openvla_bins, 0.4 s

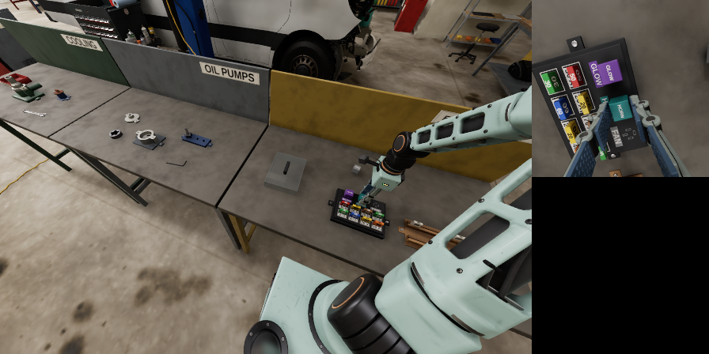R 392 78 703, 0 59 81, 39 -74 54, 32. Base. Camera 676, 0 -58 -81

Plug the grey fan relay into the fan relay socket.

128 125 124 128 128 128 68 128 128 128
